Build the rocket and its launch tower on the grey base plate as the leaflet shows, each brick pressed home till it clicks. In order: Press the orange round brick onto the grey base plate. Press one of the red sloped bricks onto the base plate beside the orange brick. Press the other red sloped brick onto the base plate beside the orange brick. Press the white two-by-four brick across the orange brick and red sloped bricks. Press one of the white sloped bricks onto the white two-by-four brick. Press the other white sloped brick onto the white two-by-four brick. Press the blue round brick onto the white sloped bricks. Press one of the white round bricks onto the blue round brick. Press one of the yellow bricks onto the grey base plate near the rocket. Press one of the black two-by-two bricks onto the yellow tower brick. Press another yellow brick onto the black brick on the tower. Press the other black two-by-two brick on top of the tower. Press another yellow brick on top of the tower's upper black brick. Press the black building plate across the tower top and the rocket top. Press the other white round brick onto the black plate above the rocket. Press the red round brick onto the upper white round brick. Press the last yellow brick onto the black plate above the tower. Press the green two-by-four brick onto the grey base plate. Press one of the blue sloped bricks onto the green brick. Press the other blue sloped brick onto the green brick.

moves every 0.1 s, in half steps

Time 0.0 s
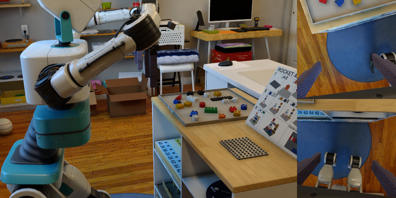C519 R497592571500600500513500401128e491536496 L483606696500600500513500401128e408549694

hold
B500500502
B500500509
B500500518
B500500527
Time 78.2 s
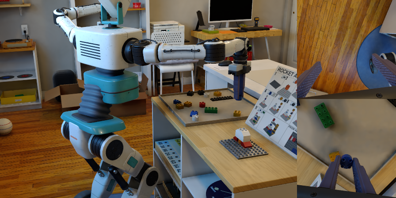C519 R603641660501600500574499568030e562571601 L429606824500600500566500425128e369549780

R430486394500520503500
R443490386500522503500
R456492380500522503500
R466492376499522502500
R477492372499522502500
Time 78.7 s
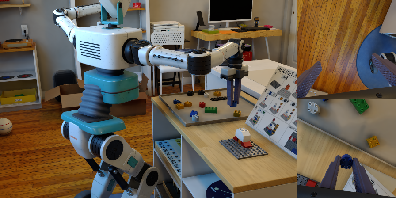C519 R591638628501600501586499551030e543576573 L429606824500600500566500425128e369549780

R486492373499522502500e425528443
R492494373499522502500e430532454
R496494374497522500500
R498496375497520500500
R496498376497518500500
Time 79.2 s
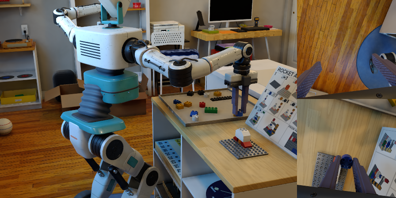C519 R589636593500600501594499533030e524582561 L429606824500600500566500425128e369548780

R496506394499514502500
R498516413500510500500e469514488
R500522444498508499500
R501524473
R500516490
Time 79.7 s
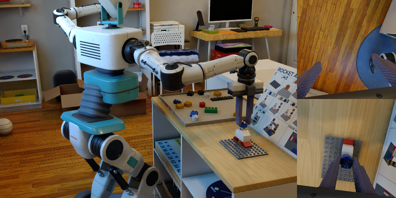C519 R589641576500600500597500526030e517585558 L429606824500600500566500425128e369549780

hold
hold
hold
R502506501500502500500
R502510501
R500510500
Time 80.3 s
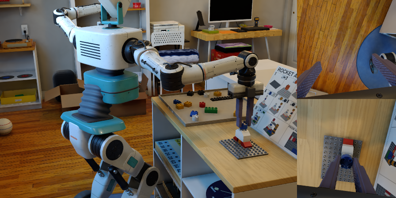C519 R589642576500600500597500525030e516585557 L429606824500600500566500425128e369549780

R499508502
R499506502
R500506500
R500512500
R500518500
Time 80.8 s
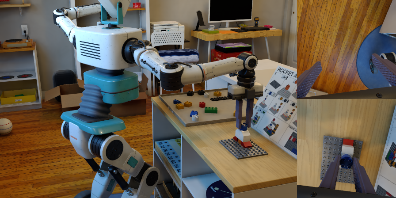C519 R589644577501600500597499525030e516585557 L429606824500600500566500425128e369549780

R500520500
R500520500
hold
hold
R500512500
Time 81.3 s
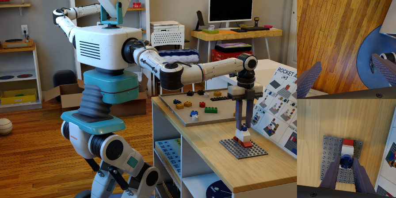C519 R589644577501600500597499525030e516584557 L429606825500600500566500425128e369549780

R500504500502500501520
R500502500
hold
R500502500500500500500
hold
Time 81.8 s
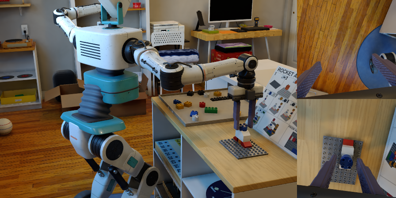C519 R589645577500600500597500525050e516584557 L429606824500600500566500425128e369549780

hold
R500496500
R500484500
R500468500e506502502
R500450507e510494503
R499440522500498500500e513478503
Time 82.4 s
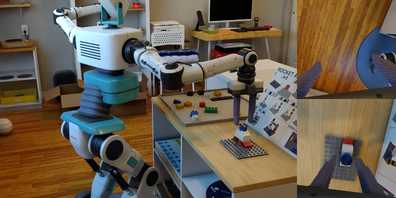C519 R589640577501600500597499525050e517584557 L429606824500600500566500425128e369549780

R497452556500496500500e519468505
R494470591500494500500e530474510
R492488615499492502500
R492500625500492500500
R492508630502492501500
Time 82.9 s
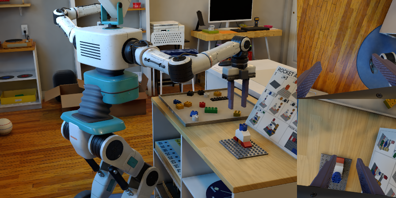C519 R587631602501600499595499531050e526578561 L429606824500600500566500425128e369549780

R490512631502490501500
R492512630502490501500
R492510630502490501500
R492512630502488501500
R493512631501488498500
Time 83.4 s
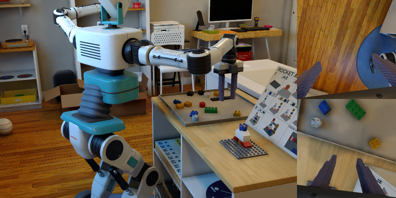C519 R584634637500600499592500540050e545575575 L429606824500600500566500425128e369549780

R493510631501488498500e568490582
R492510630503488500500e564488591
R492510630503490500500e559490601
R492510630500490500500e553494609
R493510631500488500500e543496611
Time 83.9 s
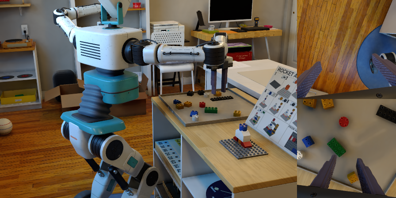C519 R582637673500600499587501549050e562573602 L429606824500600500566500425128e369549780

R493512631503488500500e532496613
R492512630503490500500
R492510630501490498500
R492510630501490498500
R493514628503492500500
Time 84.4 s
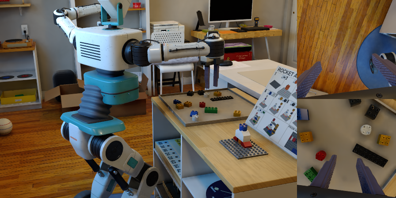C519 R579640709500600499582501558050e567573635 L429606824500600500566500425128e369549780

R493522611503494500500
R496528588501494498500
R499530554
R501530528
R503518510
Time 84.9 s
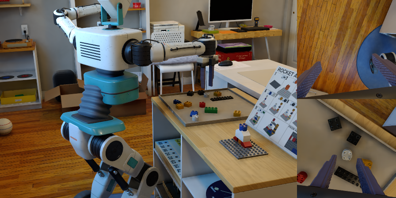C519 R578647729500600499579501561050e563576656 L429606824500600500566500425128e369549780

R502506501
hold
hold
R500516500
R498532499
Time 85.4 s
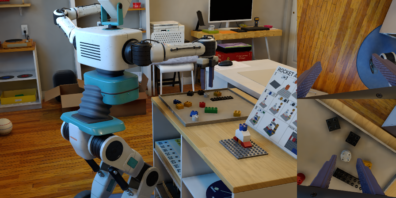C519 R578649729500600500579500561050e563577656 L429606824500600500566500425128e369549780

R498542499
R500542500
R499536502
R500524500
hold
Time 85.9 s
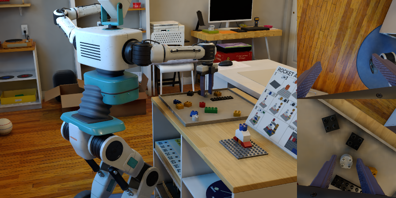C519 R578659729500600499579500561050e562582657 L429606824500600500566500425128e369549780

hold
R500500500500498500460
R500500500500498500460
R500500500500500500460
hold
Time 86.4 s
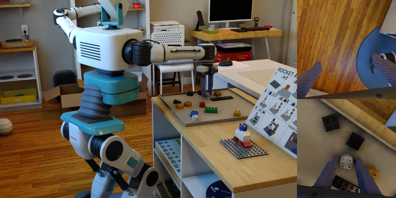C519 R578659729500600500579500561032e562582657 L429606824500600500566500425128e369549780

R500500500500500500468
hold
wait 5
R500484500
R500466500
R500446493
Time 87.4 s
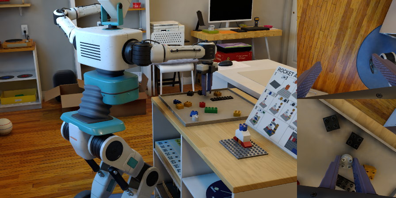C519 R578657729500600500579500561030e563580656 L429606824500600500566500425128e369549780

R501438478500502500500
R504440445502504501500
R506454409500506500500
R509470383499508502500
R509480373499508502500
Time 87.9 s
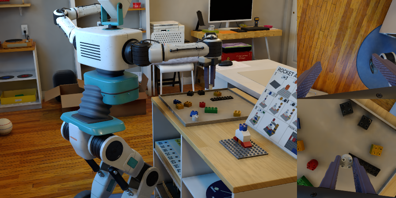C519 R579642711501600501582499558030e567574637 L429606824500600500566500425128e369549780

R507488369499508502500
R508490368499510502500e486492376
R510490369498510503500
R510490369498510503500
R507492369497510500500
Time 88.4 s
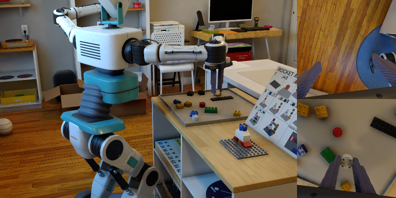C519 R582638676500600501586500550030e562573603 L429606824500600500566500425128e369549780

R507490369497512500500
R508490370499512502500
R508490370499510502500
R510490369497510500500
R510490372498512499500
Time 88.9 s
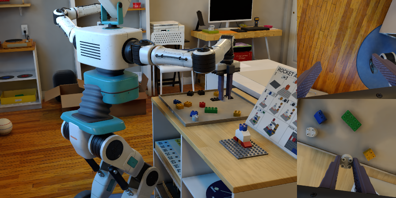C519 R584636640500600500591500541030e546575576 L429606824500600500566500425128e369549780

R508490370500512500500
R508490370499510502500e429510448
R508490370497508500500e434512457
R508490370497508500500e441512465
R510490372498510499500e448508473
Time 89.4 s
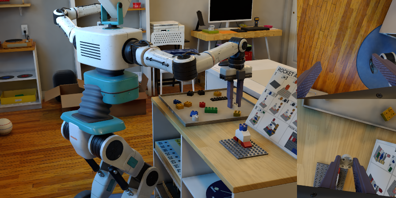C519 R587633605500600500595500533030e526578561 L429606824500600500566500425128e369549780

R510494374498510499500e456506479
R507502389e464506485
R506512409498504499500e473506489
R504522442498504499500
R502526471
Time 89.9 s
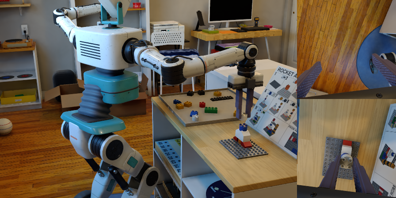C519 R588635578500600501596500527030e517579557 L429606824500600500566500425128e369549780

R503516490
R501506496
hold
hold
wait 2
R500506503500502500500
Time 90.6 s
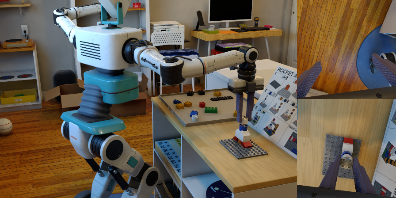C519 R589637576500600500596500527030e517579557 L429606824500600500566500425128e369549780

R500510503
R502510501
R500508500
R500506500
R500506500
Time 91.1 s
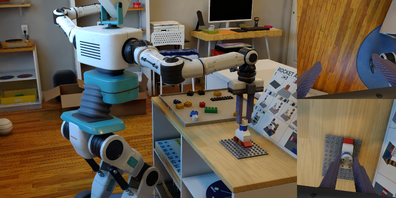C519 R589639577500600500597500526030e517579557 L429606824500600500566500425128e369549780

R500512500
R500518500
R500522500
R500522500
hold
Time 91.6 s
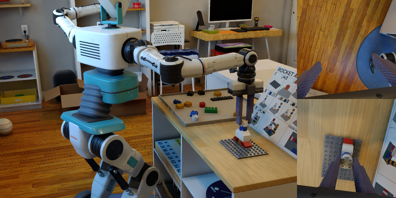C519 R589640577501600500597499526030e517579557 L429606825500600500566500425128e369549780

hold
R498512499
R498504499500500503520
R500502500
R500502500500500500500
hold
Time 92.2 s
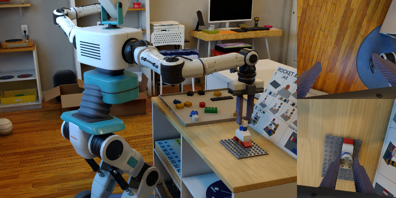C519 R589640577500600500597500526030e517579557 L429606824500600500566500425128e369549780

hold
hold
R500496500
R500482500
R499466502
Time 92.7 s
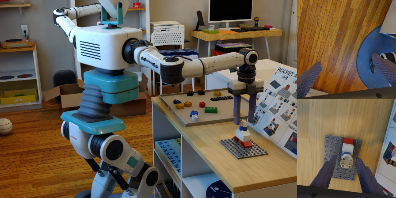C519 R589638577500600500597500526050e517579557 L429606824500600500566500425128e369549780

R500450510e512500504
R502442524e518494506
R503452558500498500500e528482509
R504472594500494500500e538484516
R503494618499494502500e550494523
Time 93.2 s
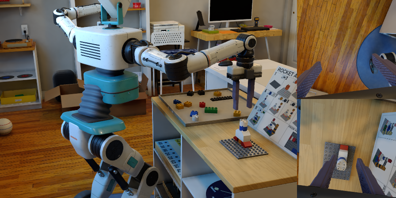C519 R589627586501600500596500527050e522576559 L429606824500600500566500425128e369549780

R506506630502494501500
R506514633502494501500
R506514633500492500500
R504514634500492500500
R505514635503492500500
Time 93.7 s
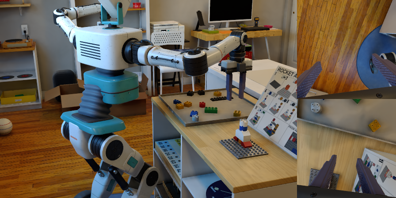C519 R590629621500600499594500533050e541575571 L429606824500600500566500425128e369549780

R506516633503492500500
R505516632502492501500e569494581 Le498500499
R506514633502492501500
R508512632501490498500
R505516632501490498500
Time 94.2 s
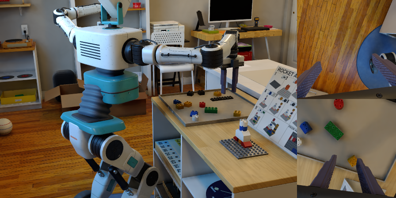C519 R592633662500600499591501541050e559574595 L429606824500600500566500425128e369548780

R506516633501492498500
R506516633503492500500
R506516633503492500500
R506514633501492498500
R506514633501492498500
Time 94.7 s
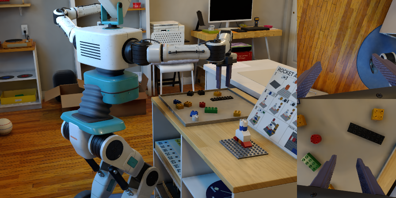C519 R593637698499600499588501548050e567575628 L429606824500600500566500425128e369548780

R506516633501492498500
R507518629501494498500
R507524613501494498500
R506530590
R506534558502498497500
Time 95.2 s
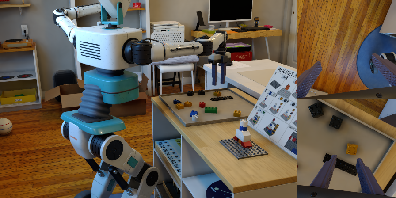C519 R594642728499600499585502553050e559577665 L429606824500600500566500425128e369548780

R505532529502498497500
R506520509
hold
hold
hold
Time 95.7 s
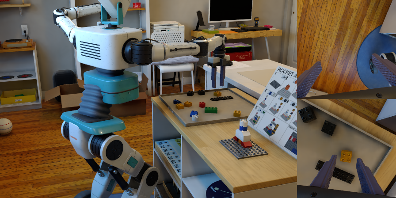C519 R594648734500600500585500553050e557579669 L429606824500600500566500425128e369549780

R500514500
R500532500
R501542498
R500542497
R500534500
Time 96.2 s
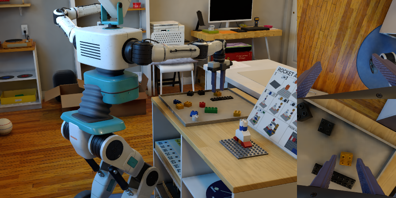C519 R594655734500600500585500553050e556583669 L429606824500600500566500425128e369549780

R499524502
R499512502
hold
R501500498
R501500498500500500460
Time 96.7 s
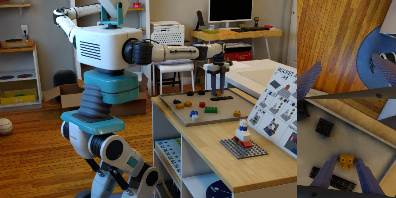C519 R594659734500600500585500553050e556584670 L429606824500600500566500425128e369549780

R500500500500500500460
R500500500500500500460
hold
R500500500500500500461
hold
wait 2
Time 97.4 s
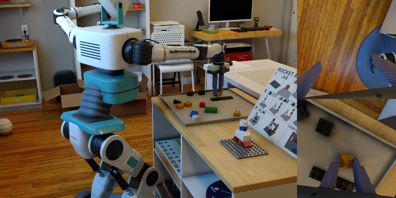C519 R594659734500600500585500553031e556584670 L429606824500600500566500425128e369549780

R500484500
R501464498
R499444492
R497436478
R498442443
